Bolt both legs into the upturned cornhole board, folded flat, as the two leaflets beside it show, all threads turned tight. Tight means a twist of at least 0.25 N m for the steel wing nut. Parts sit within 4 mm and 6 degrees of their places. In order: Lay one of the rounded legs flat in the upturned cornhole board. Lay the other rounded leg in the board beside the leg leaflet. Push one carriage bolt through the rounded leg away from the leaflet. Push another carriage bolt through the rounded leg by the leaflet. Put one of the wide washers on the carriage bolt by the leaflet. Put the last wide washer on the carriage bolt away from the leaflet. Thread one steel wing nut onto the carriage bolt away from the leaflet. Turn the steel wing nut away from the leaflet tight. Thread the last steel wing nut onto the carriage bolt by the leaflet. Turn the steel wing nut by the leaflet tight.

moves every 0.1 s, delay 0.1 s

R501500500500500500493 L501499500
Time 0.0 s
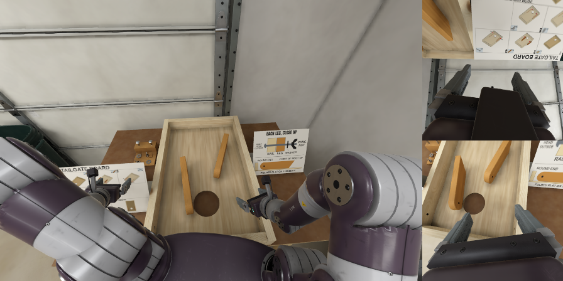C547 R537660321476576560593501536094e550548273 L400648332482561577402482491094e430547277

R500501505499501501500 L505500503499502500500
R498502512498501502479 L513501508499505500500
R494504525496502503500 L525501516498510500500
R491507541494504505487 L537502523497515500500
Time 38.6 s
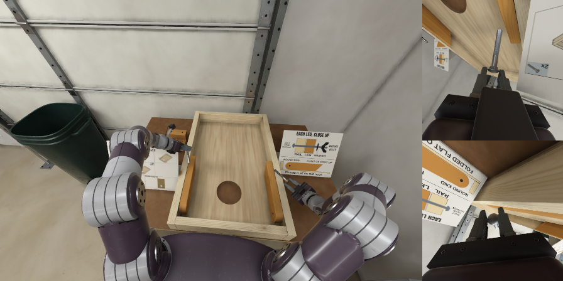C547 R607699355476550583432553449026e604605294 L464671395560571538427528563026e440584323

R537516457505486490500 L458518456483486496500
R531521456503484489500 L456523461484484495500
R523526455501482488500 L456527465484482493500
R514532456500479487500 L457531467484479491500
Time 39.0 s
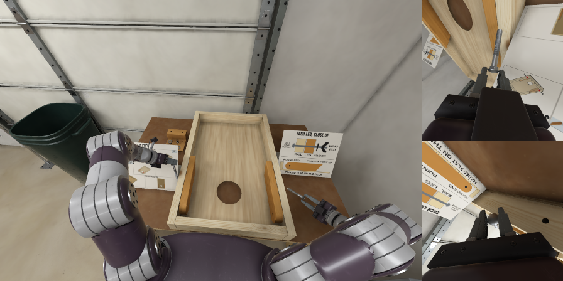C547 R624709332463549579459567439026e618621275 L443681374557576532418548533026e425584317

R506535459499478486500 L459535467484476489500
R501528469499483489500 L464537466484473487500
R499517481499490493500 L469539465483471484500
R499507492499495496500 L474540463483469482500
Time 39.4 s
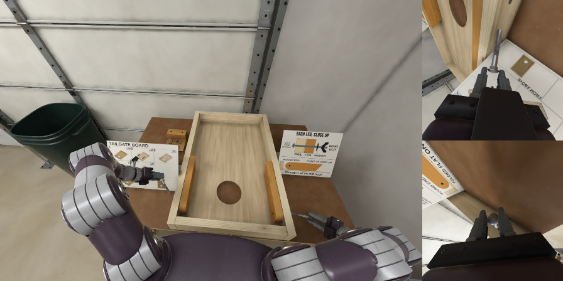C547 R627722316451557566489571431026e619632269 L426696360559573536426566488026e410597313

L479541461483468480500
L485541460483468478500
R499499500 L489540461483469477500
L493531469486475481500
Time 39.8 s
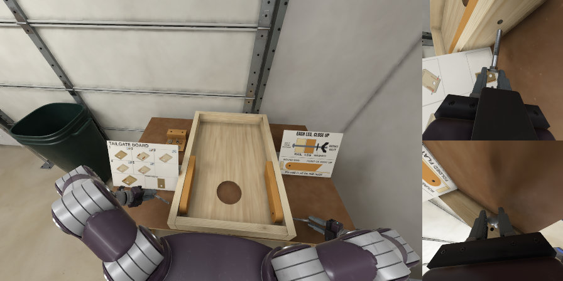C547 R627723315451559564493571430026e619632269 L418713346561565545460575447026e400610305

L497520479490483487500
L499510489495492493500
L500503496
hold
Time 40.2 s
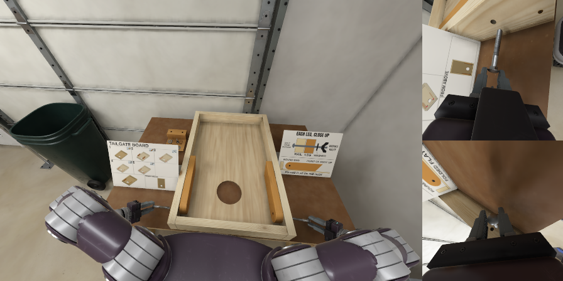C547 R627723315451559564493571430026e619632270 L416723336562559552493571429026e394622298

hold
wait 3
L499500500
hold
hold
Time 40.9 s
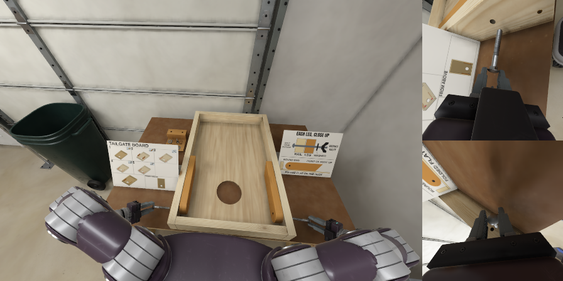C547 R627723315451559564493571430026e619632270 L416723336562559552493570429026e394622298

hold
R498496504500498502500
R496494509500496503500
R493494510500496503500
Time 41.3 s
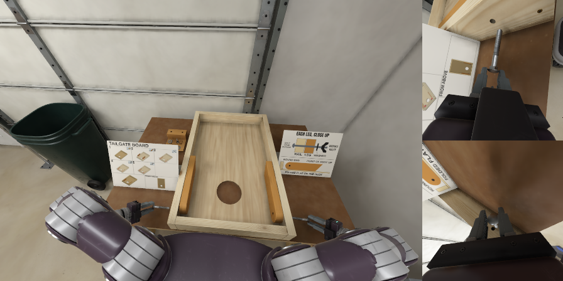C547 R626722317447558562493570429026e619632271 L416723336562559552493570429026e394622298

R491494509500497503500
R487496506500498502500
R483498502
R479498501
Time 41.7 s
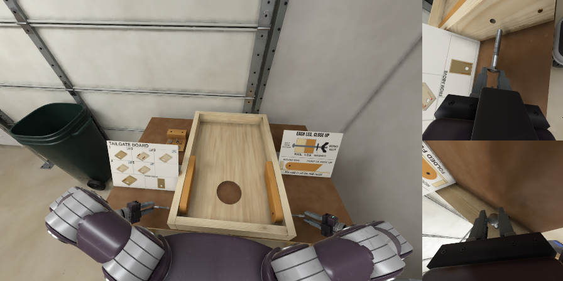C547 R622721320444556561494570429026e619631274 L416723336562559552493570429026e394622298

R474498501
R472499502
R473499502
R476499501
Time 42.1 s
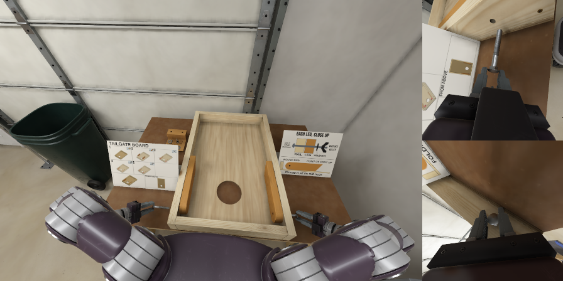C547 R611721321444556561494570429026e617626276 L416723336562559552493570429026e394622298

R480498501
R486498501
R492499500
hold
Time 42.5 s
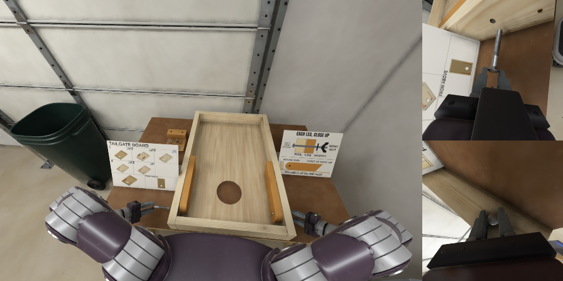C547 R603721322444556561494570429026e615623279 L416723336562559552493570429026e394622298

R499499499
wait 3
L504497503
L508495507
L511494509
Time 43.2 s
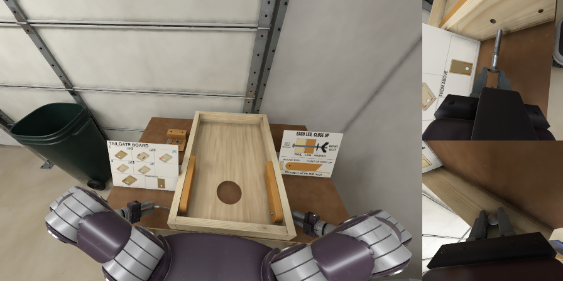C547 R602721322444556561494570429026e615623279 L417722337561559552492570429026e395621299

L514495508
L514496504
L516498499
L520499497
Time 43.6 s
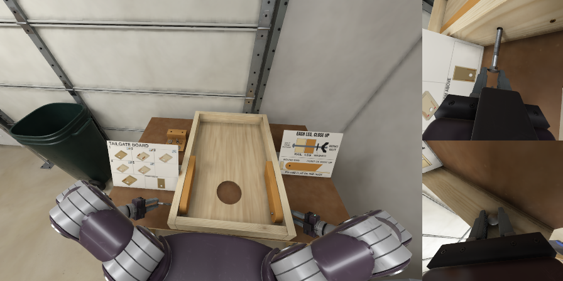C547 R602721322444556561494570429026e615623279 L423721340561559552492570429026e398619302

L524499496
L528498496
L528498496
L525499496
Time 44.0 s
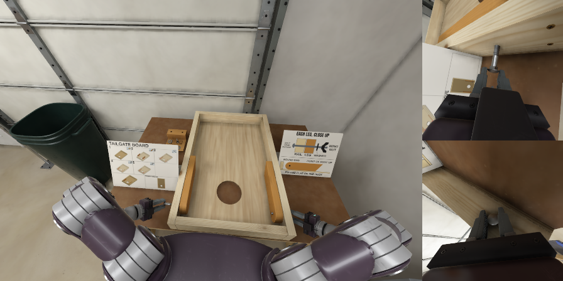C547 R602721322444556561494570429026e615623279 L435721339561559552492570429026e404618305

L520499497
L514499497
L508499498
L504499499
